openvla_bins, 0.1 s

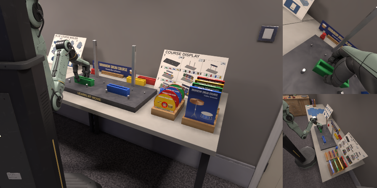R -409 -109 1225, -3 91 40, 50 -33 80, 34, tips 19 27 149, 31 80 150, 8 81 150, -14 52 67. Base. Camera 485, 4 -91 -41

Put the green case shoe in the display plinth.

128 126 127 128 128 128 82 128 126 128 128 130 128 128 130 128 128 128 128 128 128 128
